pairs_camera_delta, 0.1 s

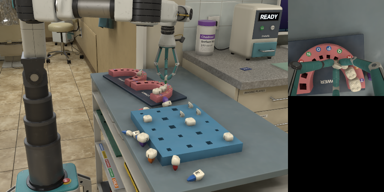R 102 -88 1403, -1 93 37, -5 36 -93, 12, tips 0 -11 199, 11 7 199, -11 7 199. Base. Camera 527, 2 -93 -37

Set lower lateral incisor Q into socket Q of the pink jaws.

position x=-1 y=+2 z=+1 rotation rx=+0.2 ry=-0.5 rz=-0.3 grip=-12 thumb thumb_x=+0 thumb_y=+11 thumb_z=-4 index index_x=-15 index_y=-7 index_z=-6 middle middle_x=+16 middle_y=-9 middle_z=-7 | base forward=+0 left=+0 turn_left=+0.0
